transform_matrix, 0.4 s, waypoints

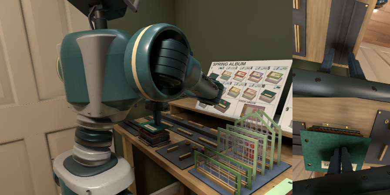R 363 108 86, 0 0 -100, 10 -99 0, 5. L 409 355 133, 0 0 -100, -97 25 0, 32. Base. Camera -300 -516 409, 68 71 -20, 71 -70 -7
right matrix: 0.995 0.103 -0.001 0.363 0.103 -0.995 -0.003 0.108 -0.001 0.003 -1.000 0.086; gripper: 0.005
left matrix: -0.246 -0.969 0.003 0.409 -0.969 0.246 0.001 0.355 -0.001 -0.003 -1.000 0.133; gripper: 0.032
base: 0.000 0.000 0.000

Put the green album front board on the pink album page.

right matrix: 0.995 0.103 -0.002 0.364 0.103 -0.995 0.006 0.112 -0.001 -0.006 -1.000 0.075; gripper: 0.000
left matrix: -0.246 -0.969 0.003 0.409 -0.969 0.246 0.001 0.354 -0.002 -0.003 -1.000 0.133
